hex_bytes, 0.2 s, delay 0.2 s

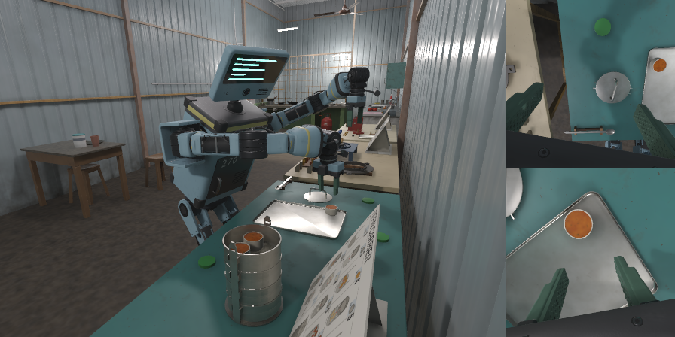R 292 403 1049, 7 100 7, 67 0 -74, 57. L 467 169 1295, 0 100 1, -65 0 -76, 110. Base. Camera 534, -1 28 96, 100 3 0

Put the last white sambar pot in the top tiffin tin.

8617E494E8108417DE7C7800800800800800800000800800800
